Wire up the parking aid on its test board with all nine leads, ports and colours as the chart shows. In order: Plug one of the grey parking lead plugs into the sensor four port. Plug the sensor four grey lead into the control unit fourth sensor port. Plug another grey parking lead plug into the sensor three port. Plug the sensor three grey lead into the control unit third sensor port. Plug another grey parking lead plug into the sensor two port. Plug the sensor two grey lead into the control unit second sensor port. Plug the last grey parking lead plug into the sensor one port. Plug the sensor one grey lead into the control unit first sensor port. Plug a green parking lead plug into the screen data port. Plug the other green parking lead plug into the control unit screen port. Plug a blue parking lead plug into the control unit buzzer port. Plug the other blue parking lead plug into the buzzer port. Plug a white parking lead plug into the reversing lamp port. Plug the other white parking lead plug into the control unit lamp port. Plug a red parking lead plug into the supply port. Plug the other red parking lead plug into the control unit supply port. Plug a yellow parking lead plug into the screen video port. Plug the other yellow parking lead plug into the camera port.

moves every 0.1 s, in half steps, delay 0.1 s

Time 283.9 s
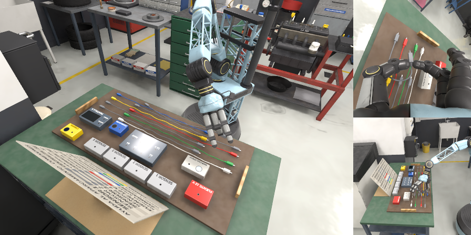C543 R549643384536576445487446417005t500483658i530595676m500511660r470595676e539557532

R362494490482472542500
R362496490484474544500m500490494
R363494492484474544500
R364496490486474544500
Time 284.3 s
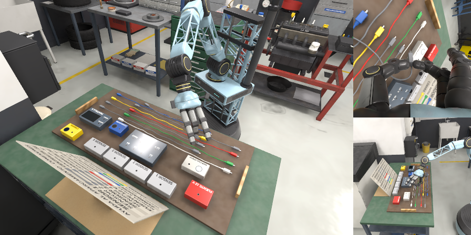C543 R521642382524578442522438425005t500483658i530595676m500511660r470595676e530561531

R361498492486474542500
R364498490488472543500
R364498490490472545500
R364498490492474545500
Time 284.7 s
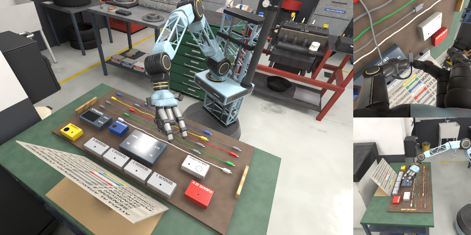C543 R492642380512579440555444438005t500483658i530595676m500511660r470595676e520569530

R364498490492474545500
R364502490492476543500
R364506488495476542500
R364508490495478540500
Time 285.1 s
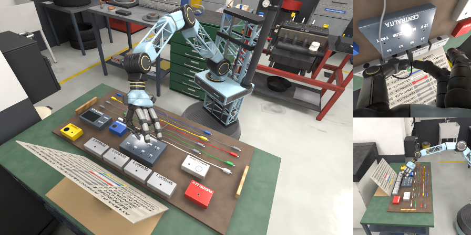C543 R463642378500578437580462453005t500483658i530595676m500511660r470595676e510578527

R364512490498480536500
R370514491496484532500
R386518490497488526500
R404520491499492518500
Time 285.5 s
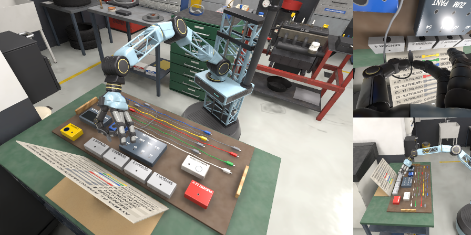C543 R439645376492576436591479464005t500483658i530595676m500511660r470595676e503588523

R428518491498496510500
R452514494
R478504498t500506497m500491495
R494500499500502502500t500504498m500493497r500499500
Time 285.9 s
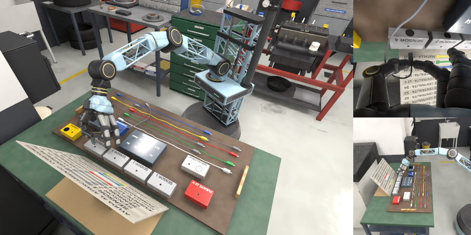C543 R425648375490575435593485467005t500483658i530595676m500511660r470595676e497600517

Ri500502499m500495497r500502499
R500500500500500502500i500504498r500505498
Ri500506498r500506497
Ri500505498r500505498
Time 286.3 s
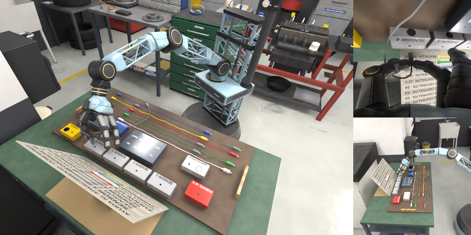C543 R425648375488575435593486467005t500483658i530599674m500511660r470598674e497600517

hold
hold
R502504500498500502500i500502499r500501499
R504508503495500503500
R504512503495500503500
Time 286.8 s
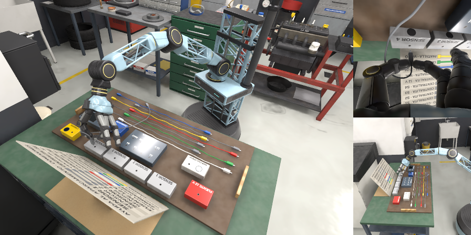C543 R425649375488574434593486467005t500483658i530602673m500511660r470601673e497599518

R502512502
R500514500
R498512502
R500512500
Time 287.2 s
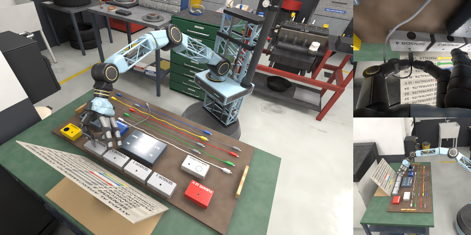C543 R425651375487573433593487467005t500483658i530602673m500511660r470602672e496599520

R500512500
R500510500m500494497
Rt500504498i500498501m500493496r500498501
R500508500500500500500t500505498i500497502m500492496r500496502
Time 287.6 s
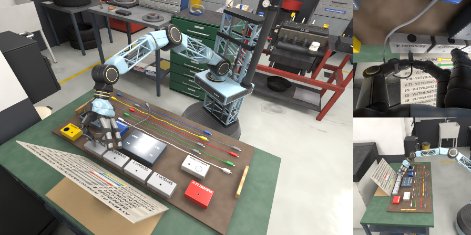C543 R425652375487573433594487467005t500483658i530602673m500512660r470602672e496599520

Ri500496502m500491495r500495503
Rt500506497m500490495r500495503
Rt500507497i500498501m500489495
Rt500507496i500498501m500488493
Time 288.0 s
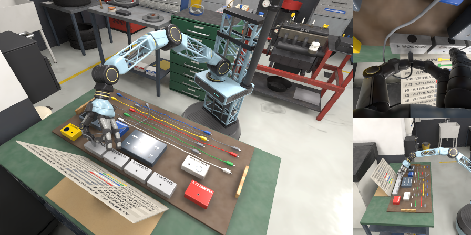C543 R425653375487573433594487467005t500483658i530598675m500512660r470597675e496599520

R498508498t500512493i500500499m500481488r500502499
R499512496t500516490i500500499m500475483r500502499
R499516496i500499500m500474483r500500499
R500518498r500498501
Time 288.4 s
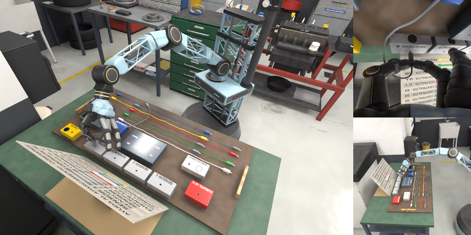C543 R425653375487573433594487467005t500484658i530597675m500512660r470597675e496599520

R500520498i500498501
R498522498i500498501
R499524496
hold
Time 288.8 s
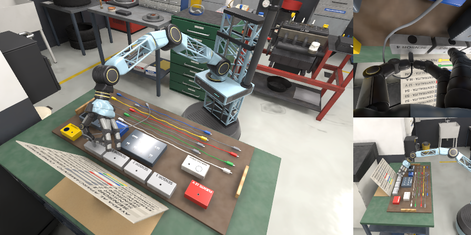C543 R425654375486573433594487467005t500484658i530595676m500512660r470595676e495599520

hold
R501516496
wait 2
R501510496t500515491i500501500m500476484r500501499
R501504496t500507495i500511494m500486491r500511494
R501502496t500497499i500520489m500502498r500520489
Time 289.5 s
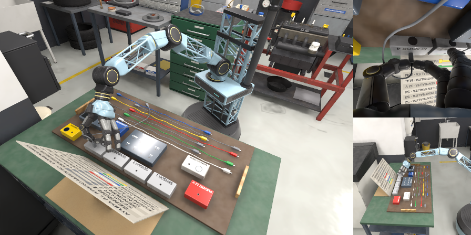C543 R425654375486573433594487467005t500484658i530596676m500512660r470596676e496599520

R500500500t500492500i500518489m500510500r500519488
R502480513t500491501i500516489m500512501r500516489
R505452529t500493501i500512490m500509501r500512490
R510422544t500497500m500503500
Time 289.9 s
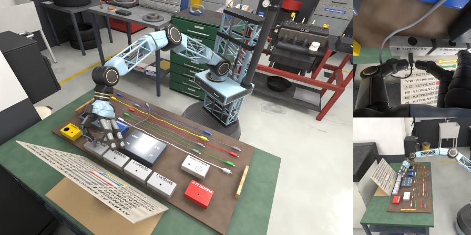C543 R425652377487573433593487467021t500477658i530618662m500521660r470620661e496596523

R515410555504498503500
R527410568516492511500
R542420574531486520500r500503497
R550446574544482524500
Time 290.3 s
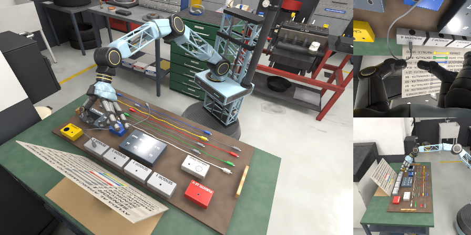C543 R429634389485576437595494470024t500475657i530624657m500522660r470620661e504582531

R550472572552478527500
R549490570558476527500r500503497
R549492568559474525500
R547494565559474523500r500503497
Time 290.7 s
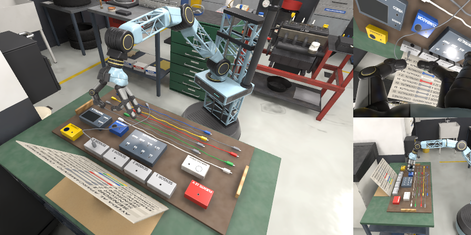C543 R438629403478589460597518485024t500475657i530624657m500522660r470619662e513574530

R545498565561472521500r500503497
R548500563562472517500r500503497
R548500563563474513500r500503497
R547506565563474511500r500505496
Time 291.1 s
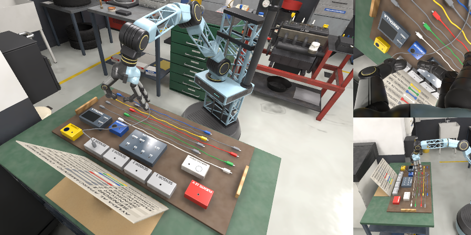C543 R449628419468595496593533519024t500475657i530624657m500522660r470616664e524569524

R549512566564474507500
R551520568564474505500
R551532570564476503500r500505495
R552554572565478499500r500504496
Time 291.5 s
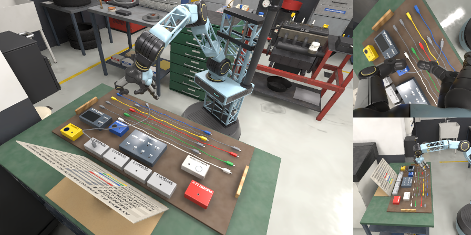C543 R459631433460587528584523549024t500475657i530624657m500522660r470621660e530567521

R552572572562480497500r500504496
R543586565549486497500r500503497
R536586551533492498500
R523576532519496497500e490512490
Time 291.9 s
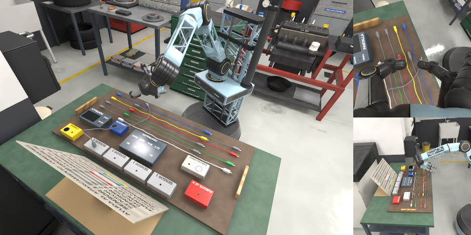C543 R468646448455573552577501564024t500475657i530624657m500522660r470620661e533567518

R515556519511498498500r500503497e487512494
R506532509r500503497
R503514505r500503497
Rr500507494
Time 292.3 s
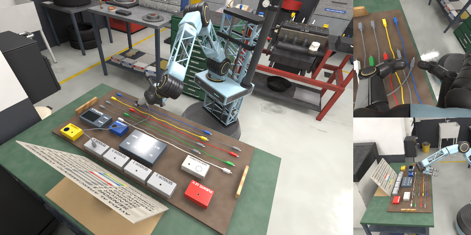C543 R471656451455569557576496565024t500475657i530624657m500522660r470618663e531568518

R500500500
Rr500508493
Rr500503497
R500504500500502500500
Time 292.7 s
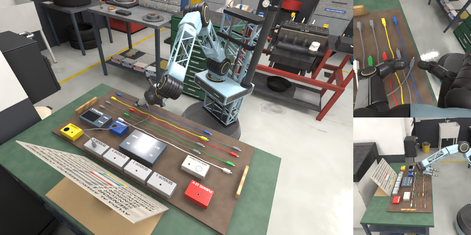C543 R471656452455569557576496565024t500475657i530624657m500522660r470625657e531568518

R500522500502506498500
R500540500503508496500
R498548500503506496500
R500542500
